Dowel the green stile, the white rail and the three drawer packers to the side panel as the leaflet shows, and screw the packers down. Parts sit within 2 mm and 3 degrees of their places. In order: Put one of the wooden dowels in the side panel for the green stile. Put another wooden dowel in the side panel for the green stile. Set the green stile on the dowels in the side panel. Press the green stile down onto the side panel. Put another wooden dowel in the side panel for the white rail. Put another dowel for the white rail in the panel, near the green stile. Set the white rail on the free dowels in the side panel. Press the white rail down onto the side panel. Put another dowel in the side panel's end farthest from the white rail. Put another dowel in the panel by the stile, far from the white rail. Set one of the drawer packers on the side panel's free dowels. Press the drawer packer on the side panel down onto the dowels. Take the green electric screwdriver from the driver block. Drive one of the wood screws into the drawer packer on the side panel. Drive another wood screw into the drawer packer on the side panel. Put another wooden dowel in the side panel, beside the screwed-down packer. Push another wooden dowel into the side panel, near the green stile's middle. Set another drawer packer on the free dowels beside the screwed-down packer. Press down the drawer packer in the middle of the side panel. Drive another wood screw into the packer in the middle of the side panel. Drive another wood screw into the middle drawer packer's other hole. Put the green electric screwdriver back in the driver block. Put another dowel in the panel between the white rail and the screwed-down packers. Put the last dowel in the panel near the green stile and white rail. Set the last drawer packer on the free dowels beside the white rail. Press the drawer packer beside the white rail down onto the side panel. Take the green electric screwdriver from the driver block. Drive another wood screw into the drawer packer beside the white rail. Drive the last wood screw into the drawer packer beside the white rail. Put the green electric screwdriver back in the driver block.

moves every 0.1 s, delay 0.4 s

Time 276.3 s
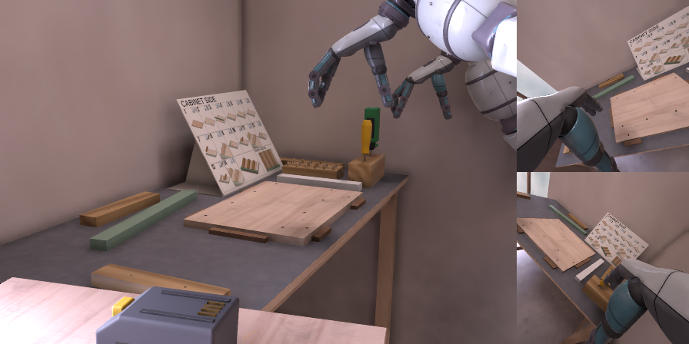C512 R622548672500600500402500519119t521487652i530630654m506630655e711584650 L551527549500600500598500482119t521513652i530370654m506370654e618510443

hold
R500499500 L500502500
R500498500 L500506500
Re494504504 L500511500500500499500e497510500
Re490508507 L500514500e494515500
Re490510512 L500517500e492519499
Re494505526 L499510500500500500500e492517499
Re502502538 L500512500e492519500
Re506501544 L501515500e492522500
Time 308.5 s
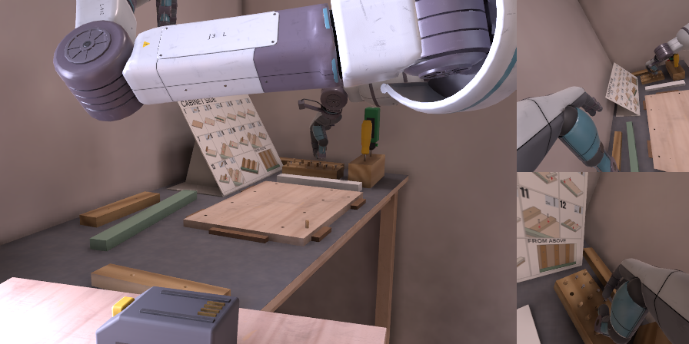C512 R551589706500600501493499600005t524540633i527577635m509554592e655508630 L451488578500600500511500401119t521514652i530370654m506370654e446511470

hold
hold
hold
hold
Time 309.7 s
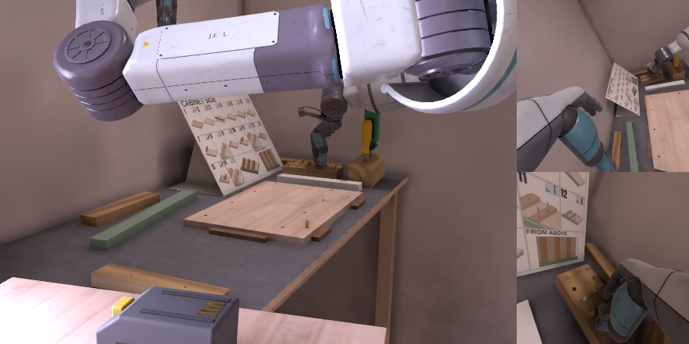C512 R551594706500600500493500600000t524544633i527573635m509554592e654511629 L451488578500600500511500401119t521514652i530370654m506370654e446511470

Rt500502498i500498498m500500498
Rt501502498m500499496
Rt501503498
Rt501503499m500500496
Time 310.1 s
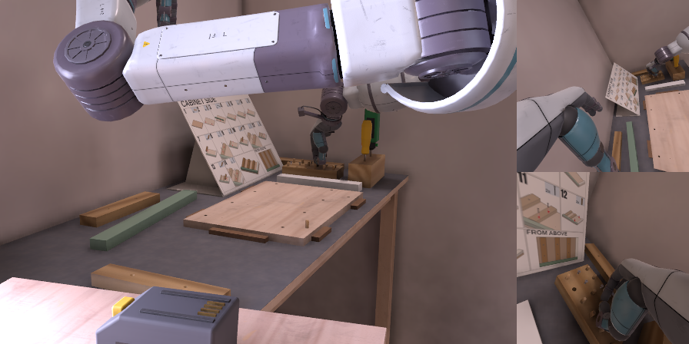C512 R551594706500600501493500600000t524547634i528568636m509554592e654511629 L451488578500600500511500401119t521514652i530370654m506370654e446511470

Rm500500496
Ri500497499m500500496
Rm500500496
R500498500
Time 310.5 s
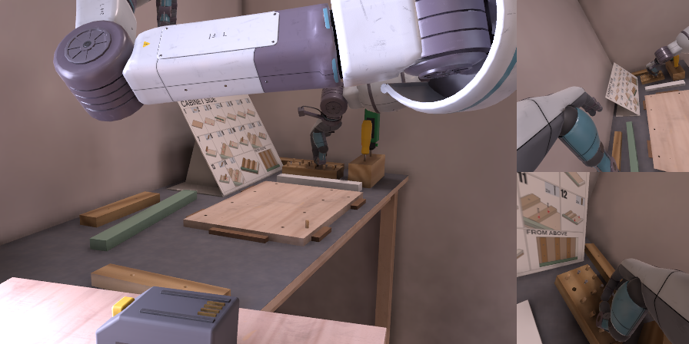C512 R551594706500600500493500600000t524546633i527568635m509553589e654511629 L451488578500600500511500401119t521514652i530370654m506370654e446511470

R500495500m500501497
R500490500
R500486500
R500482500e502489501
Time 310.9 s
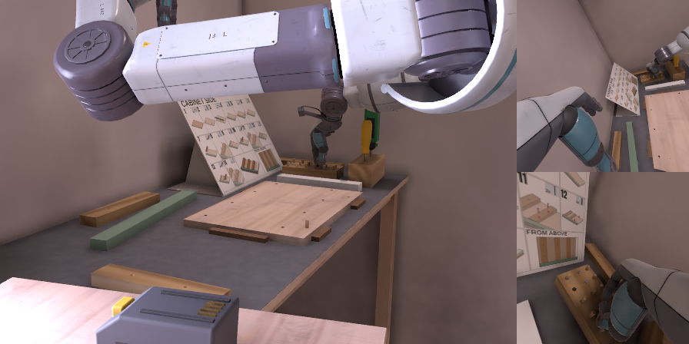C512 R551594706500600501493499600000t524546633i527568635m509554584e654511629 L451488578500600500511500401119t521514652i530370654m506370654e446511470

R500479499500499500500
R501476494500497500500
R503478484500494500500
R506488465500487500500
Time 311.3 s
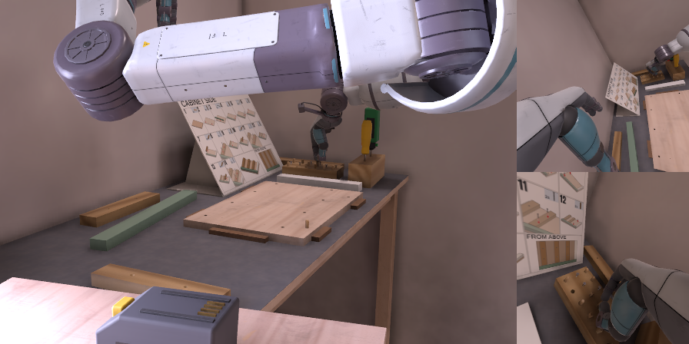C512 R551590706500600501493499600000t524546633i527568635m509554581e655509629 L451488578500600500511500401119t521514652i530370654m506370654e446511470

R508500446500480500500e542495495
R510508436499476500500e545497493
R510507434499475500500e543498491
R511508434498475500500e540500490
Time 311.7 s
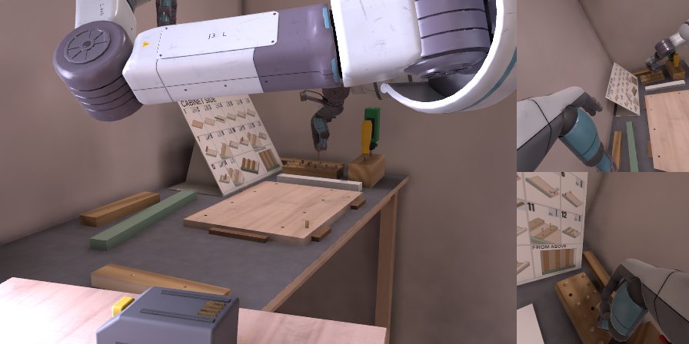C512 R551581703500600501489499599000t524546633i527568635m509555581e659505630 L451488578501600500511500401119t521514652i530370654m506370654e446511470

R510508434498475500500e536499490
R510510434498475500500e532500490
R509509434498475500500e530501490
R510509434498475500500e525499491
